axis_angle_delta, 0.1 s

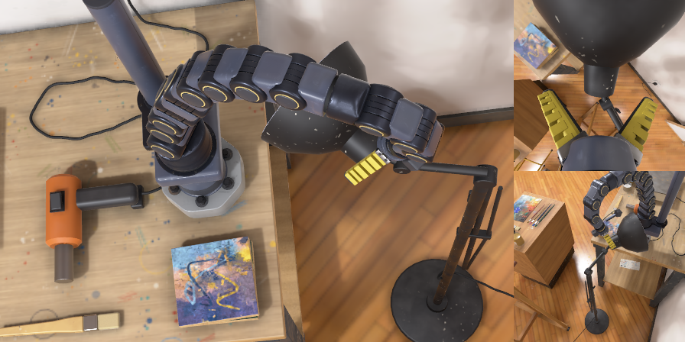R 330 -109 1239, -29 33 -90, 75 67 0, 88. Camera 268 -557 2437, -10 34 -94, 99 -8 -13

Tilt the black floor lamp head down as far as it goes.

position: -0.3 0.4 -1.0; rotation: 0.75 0.66 0.00 1.6; gripper: 8.8
